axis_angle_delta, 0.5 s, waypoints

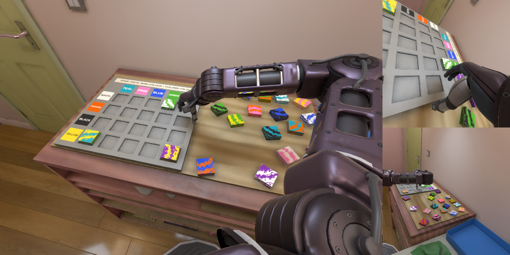R 478 -248 966, 1 1 -100, 100 5 1, 61, tips 13 2 105, 20 76 105, 6 76 105, -8 34 55, -18 33 50. Base. Head -31 50. Camera 117 -43 1383, 55 -33 -76, -52 -86 0

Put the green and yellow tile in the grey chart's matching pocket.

position: -6.7 -16.8 -2.5; rotation: -0.01 0.02 -1.00 22.2; gripper: 6.2; thumb: 0.0 0.0 0.0; index: 0.0 0.0 0.0; middle: 0.0 0.0 0.0; ring: 0.0 0.0 -0.1; little: 0.0 0.0 -0.1
